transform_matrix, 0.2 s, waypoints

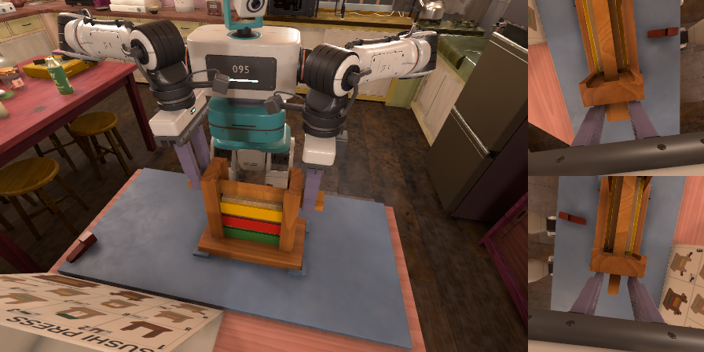R 497 -30 210, 2 12 -99, 99 -10 0, 43. L 520 200 193, 0 1 -100, -100 10 0, 37. Base. Camera 898 137 582, -74 -6 -67, -10 100 2
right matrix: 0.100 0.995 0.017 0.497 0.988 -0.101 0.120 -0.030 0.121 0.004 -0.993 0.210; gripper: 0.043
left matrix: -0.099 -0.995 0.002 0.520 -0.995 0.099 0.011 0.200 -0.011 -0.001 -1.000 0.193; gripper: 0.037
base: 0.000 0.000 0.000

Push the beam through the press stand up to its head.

right matrix: 0.117 0.993 0.022 0.495 0.984 -0.119 0.131 -0.044 0.133 0.006 -0.991 0.210
left matrix: -0.099 -0.995 0.002 0.519 -0.995 0.099 0.011 0.198 -0.011 -0.001 -1.000 0.193; gripper: 0.058
